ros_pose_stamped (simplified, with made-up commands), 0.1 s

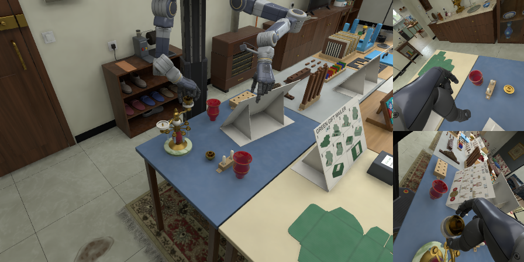R 358 -191 245, 1 0 -100, -4 100 0, 60, tips 15 9 125, 24 84 125, 7 84 126, -10 40 66, -22 39 59. L 575 51 343, -4 -17 -98, -97 25 0, 48, tips 15 -4 124, 15 -89 125, 6 -44 74, -10 -40 66, -21 -40 59. Base. Camera 1410 -500 917, -74 25 -63, 32 95 0
right_pose: {position: {x: 0.3578, y: -0.1911, z: 0.2448}, orientation: {x: -0.019, y: 1.000, z: -0.001, w: 0.006}}
right_gripper: {position: 0.0603}
right_thumb: {thumb_x: 0.0152, thumb_y: 0.0089, thumb_z: 0.1247}
right_index: {index_x: 0.0237, index_y: 0.0841, index_z: 0.1251}
right_middle: {middle_x: 0.0067, middle_y: 0.0844, middle_z: 0.1256}
right_ring: {ring_x: -0.0099, ring_y: 0.0400, ring_z: 0.0657}
right_little: {little_x: -0.0215, little_y: 0.0388, little_z: 0.0594}
left_pose: {position: {x: 0.5754, y: 0.0511, z: 0.3426}, orientation: {x: 0.611, y: -0.786, z: 0.057, w: 0.069}}
left_gripper: {position: 0.0476}
left_thumb: {thumb_x: 0.0150, thumb_y: -0.0037, thumb_z: 0.1242}
left_index: {index_x: 0.0148, index_y: -0.0888, index_z: 0.1255}
left_middle: {middle_x: 0.0061, middle_y: -0.0438, middle_z: 0.0741}
left_ring: {ring_x: -0.0099, ring_y: -0.0400, ring_z: 0.0658}
left_little: {little_x: -0.0215, little_y: -0.0395, little_z: 0.0592}
base: {forward: 0.0000, left: 0.0000, turn_left: 0.000}

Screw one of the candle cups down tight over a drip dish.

right_pose: {position: {x: 0.3566, y: -0.1913, z: 0.2441}, orientation: {x: -0.140, y: 0.990, z: 0.001, w: 0.002}}
right_gripper: {position: 0.0606}
right_thumb: {thumb_x: 0.0146, thumb_y: 0.0085, thumb_z: 0.1247}
right_index: {index_x: 0.0237, index_y: 0.0835, index_z: 0.1251}
right_ring: {ring_x: -0.0099, ring_y: 0.0402, ring_z: 0.0655}
right_little: {little_x: -0.0213, little_y: 0.0388, little_z: 0.0596}
left_pose: {position: {x: 0.5754, y: 0.0509, z: 0.3429}, orientation: {x: 0.611, y: -0.786, z: 0.057, w: 0.070}}
left_gripper: {position: 0.0481}
left_thumb: {thumb_x: 0.0150, thumb_y: -0.0034, thumb_z: 0.1242}
left_index: {index_x: 0.0148, index_y: -0.0894, index_z: 0.1255}
left_middle: {middle_x: 0.0061, middle_y: -0.0437, middle_z: 0.0733}
left_ring: {ring_x: -0.0099, ring_y: -0.0400, ring_z: 0.0652}
left_little: {little_x: -0.0212, little_y: -0.0395, little_z: 0.0590}
